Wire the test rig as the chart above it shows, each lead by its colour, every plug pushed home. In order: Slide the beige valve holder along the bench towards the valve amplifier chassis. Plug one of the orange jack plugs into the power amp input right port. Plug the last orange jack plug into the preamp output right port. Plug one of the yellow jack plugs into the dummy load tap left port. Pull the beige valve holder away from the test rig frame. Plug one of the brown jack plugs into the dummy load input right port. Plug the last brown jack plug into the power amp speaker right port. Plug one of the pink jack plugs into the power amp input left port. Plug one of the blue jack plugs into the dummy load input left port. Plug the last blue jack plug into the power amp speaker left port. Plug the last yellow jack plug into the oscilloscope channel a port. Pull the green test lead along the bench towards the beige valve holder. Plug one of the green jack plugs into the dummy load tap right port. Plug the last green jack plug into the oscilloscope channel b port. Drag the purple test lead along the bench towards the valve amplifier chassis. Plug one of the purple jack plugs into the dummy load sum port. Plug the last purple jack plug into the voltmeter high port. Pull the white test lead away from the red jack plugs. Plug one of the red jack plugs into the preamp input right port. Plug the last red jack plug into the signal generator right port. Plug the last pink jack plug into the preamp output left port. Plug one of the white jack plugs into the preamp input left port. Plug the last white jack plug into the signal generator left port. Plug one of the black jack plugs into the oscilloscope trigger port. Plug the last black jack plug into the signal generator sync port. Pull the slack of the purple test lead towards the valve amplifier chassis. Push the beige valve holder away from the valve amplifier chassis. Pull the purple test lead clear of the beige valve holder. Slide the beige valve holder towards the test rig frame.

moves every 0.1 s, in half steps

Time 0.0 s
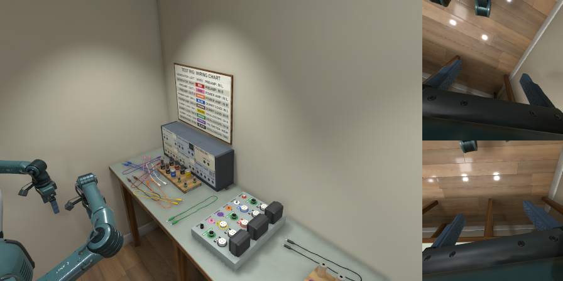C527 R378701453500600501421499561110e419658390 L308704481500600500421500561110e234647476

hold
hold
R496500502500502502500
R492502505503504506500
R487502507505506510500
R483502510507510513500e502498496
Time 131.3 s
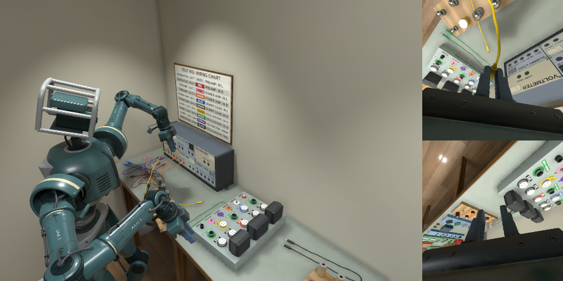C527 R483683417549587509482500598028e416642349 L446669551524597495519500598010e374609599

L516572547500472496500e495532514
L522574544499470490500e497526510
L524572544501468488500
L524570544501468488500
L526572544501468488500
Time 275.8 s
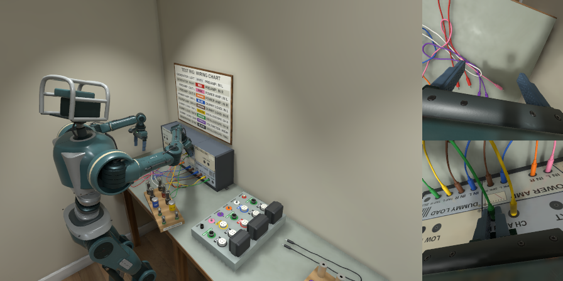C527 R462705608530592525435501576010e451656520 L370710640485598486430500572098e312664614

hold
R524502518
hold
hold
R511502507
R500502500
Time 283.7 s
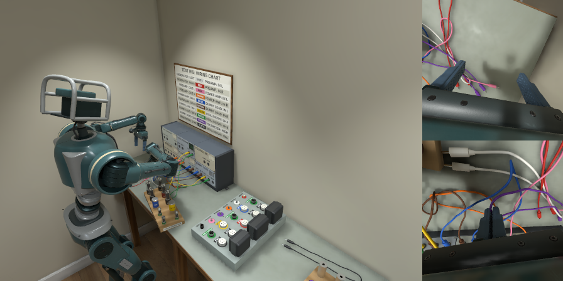C527 R419730598519594528418500557003e446672517 L370711640485598486430500572098e312664614

R528488455492516505500
R530488455492516505500
R530488457492514505500
R530488457494514505500
R532490457496512504500
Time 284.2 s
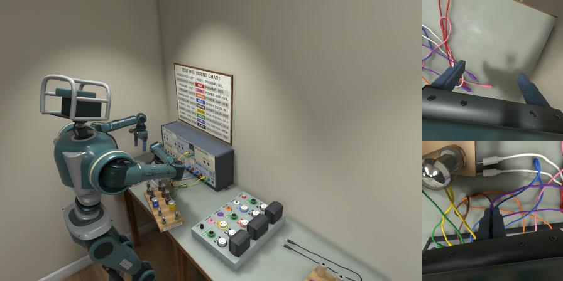C527 R427727586519596520427500569003e455672510 L370711640485598486430500572098e312664614

R532492457498508502500e535496465
R532490459498506500500e535492465
R532490459498506500500e533492463
R534492459500506500500
R534492459500506500500
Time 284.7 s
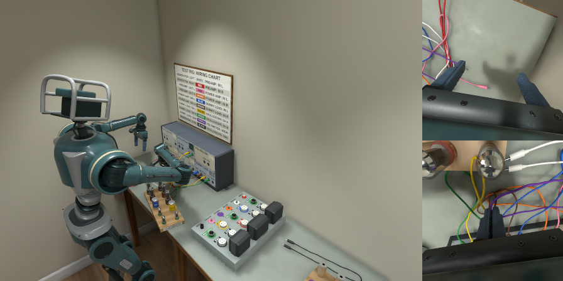C527 R437724574519597518432500573003e465671499 L370711640485598486430500572098e312664614

R533492461
R529492463500504500500
R522494472500504500500
R514496483
R507498491498502500500
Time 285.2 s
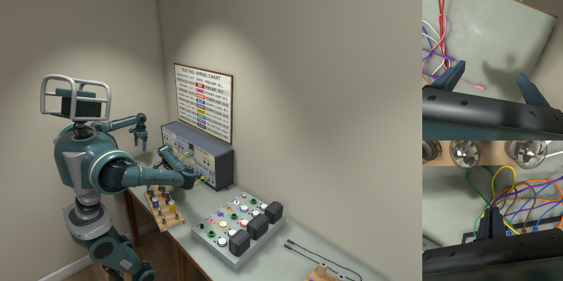C527 R444722565519597517434499575003e470670490 L370711640485598486430500572098e312664614

hold
hold
hold
R504496498
R509492493
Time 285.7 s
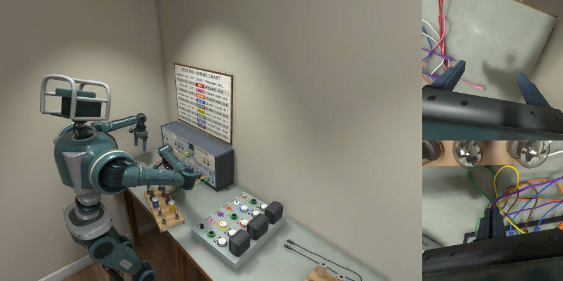C527 R444722565519597517435500576003e470670490 L370711640485598486430500572098e312664614

R519484486
R526476481
R530474479500500498500
R530474479
R530474477
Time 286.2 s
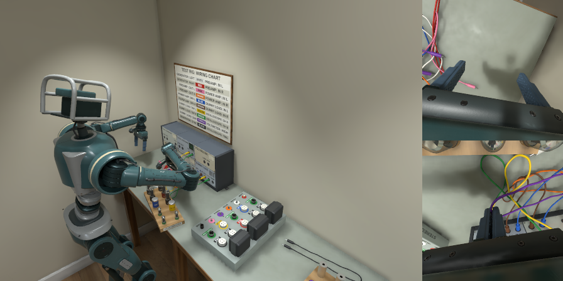C527 R451716560520597517435500576003e474667484 L370711640485598486430500572098e312664614

R530476475e519476468
R532478475e517478468
R532478475
R530478475
R528480477
